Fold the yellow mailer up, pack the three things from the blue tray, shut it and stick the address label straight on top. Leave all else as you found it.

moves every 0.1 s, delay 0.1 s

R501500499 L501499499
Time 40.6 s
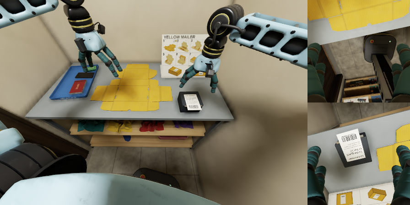C552 R542575338500600500403500524112t519434631i519566631m481566631r481434631e590526278 L443559344500600500597500477112t519566631i519434631m481434631r481566631e390519291 E514552

B501500504
B505501515
R500499499 B511503530
L499501500 B516505545
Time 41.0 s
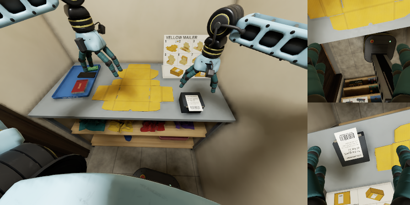C552 R542575338500600500403500524112t519434631i519566631m481566631r481434631e589526279 L443558345500600500597500477112t519566631i519434631m481434631r481566631e390519292 E514552

B520507557
B523508567
B525509573
B525509575
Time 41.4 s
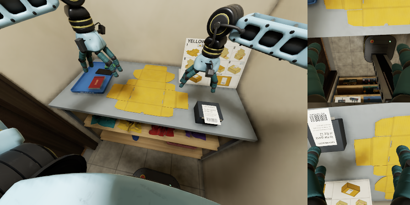C552 R542575338500600500403500524112t519434631i519566631m481566631r481434631e591526274 L443559344500600500597500477112t519566631i519434631m481434631r481566631e392519292 E514552

B525509574
B524508570
B521507562
R501500498 B517505551
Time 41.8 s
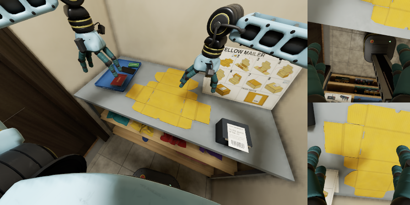C552 R542575338500600500403500524112t519434631i519566631m481566631r481434631e590526278 L443559344500600500597500477112t519566631i519434631m481434631r481566631e390519290 E514552

L501498497 B513504537
B508502522
hold
hold
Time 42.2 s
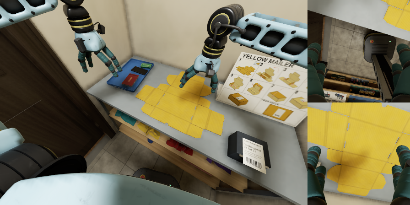C552 R542575338500600500403500524112t519434631i519566631m481566631r481434631e590526277 L443559344500600500597500477112t519566631i519434631m481434631r481566631e391519290 E514552

hold
hold
hold
hold
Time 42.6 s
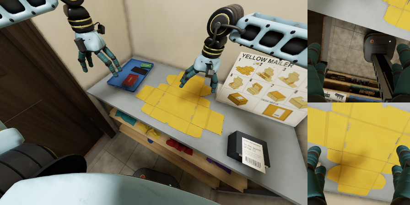C552 R542575338500600500403500524112t519434631i519566631m481566631r481434631e590526278 L443559344500600500597500477112t519566631i519434631m481434631r481566631e390519291 E514552

hold
hold
hold
hold
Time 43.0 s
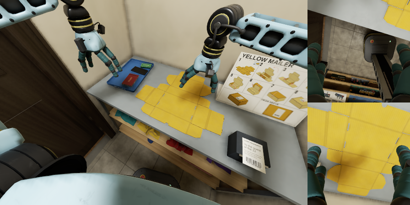C552 R542575338500600500403500524112t519434631i519566631m481566631r481434631e590526278 L443559344500600500597500477112t519566631i519434631m481434631r481566631e390519291 E514552

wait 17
L501501499
L503504502502502499500
L506510506504504497500
L509516511506508495500
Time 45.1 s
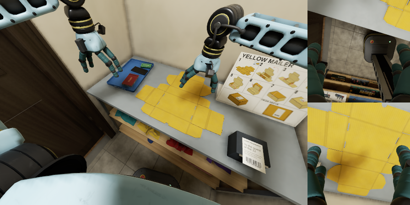C552 R542575338500600500403500524112t519434631i519566631m481566631r481434631e590526278 L444560345501600501597499476112t519566631i519434631m481434631r481566631e390519291 E514552

L513524515509511492500
L518530519512515490500
L522535522516518488500
L527538524520522486500
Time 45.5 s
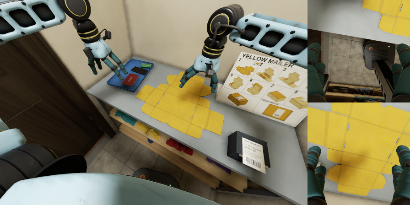C552 R542575338500600500403500524112t519434631i519566631m481566631r481434631e590526278 L448567350509599509593495464112t519566631i519434631m481434631r481566631e389522292 E514552

L532539524524526484500
L536538522528529483500
L540534518533531481500
L543526512538533480500
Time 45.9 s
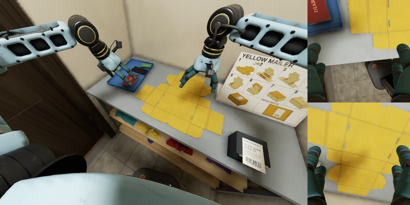C552 R542575338500600500403500524112t519434631i519566631m481566631r481434631e590526278 L458579358529592527579493439112t519566631i519434631m481434631r481566631e386530292 E514552

L543504510545532477500
L536465514553526472500
L521418518562518467500
L503381517572513466500
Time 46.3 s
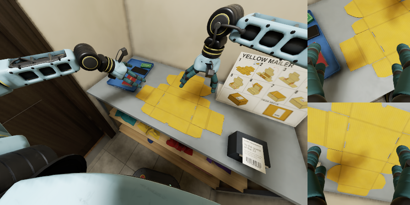C552 R542575338500600500403500524112t519434631i519566631m481566631r481434631e590526278 L472575365564555553555515418112t519566631i519434631m481434631r481566631e378542285 E514552

L489365509587513478500
L486370493606513499500
L497396473620512522500
L517436458625510539500
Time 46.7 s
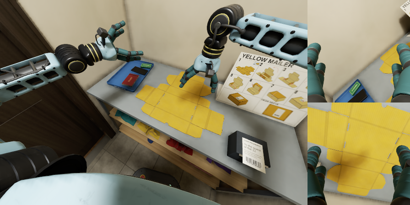C552 R542575338500600500403500524112t519434631i519566631m481566631r481434631e590526278 L470539368577493564550568446112t519566631i519434631m481434631r481566631e375548279 E514552

L537477448623510547500
Re499501501 L550512444619512549500e513495529
L553539442616516545500e515498533
L547561443612521540500e518503535
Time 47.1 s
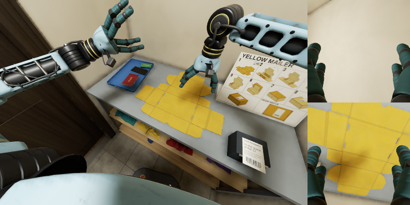C552 R542575338500600500403500524112t519434631i519566631m481566631r481434631e590526278 L481529352593473526508581558112t519566631i519434631m481434631r481566631e376547281 E514552

L537577447608527535500e519507534
Re499500501 L525588455602532530500e520511532
Re499500501 L513594464595537526500e521514530
Re499499501 L501596475587541523500e521516528
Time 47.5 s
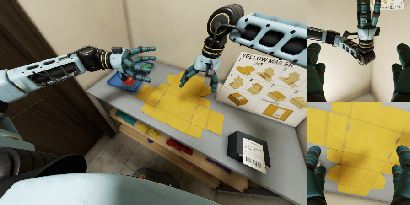C552 R542574338500600500403500524112t519434631i519566631m481566631r481434631e590526278 L492553336599506484517484597112t519566631i519434631m481434631r481566631e381548291 E514552

L492594485578543521500e520517524
L484588494569543520500e519518521
L479580501560542518500e518519518
L475568506551540518500e517521515
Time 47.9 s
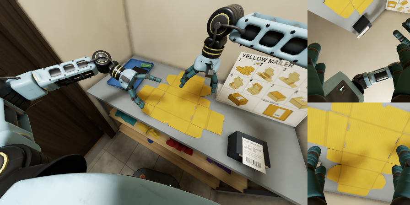C552 R542574338500600500403500524112t519434631i519566631m481566631r481434631e590526278 L488585330577553465563429531112t519566631i519434631m481434631r481566631e388555299 E514552

L473551508543537517500e514519511
L472533509535531517500e509517506
L473518509529525515500e507514504
L476509509523519514500e505512502
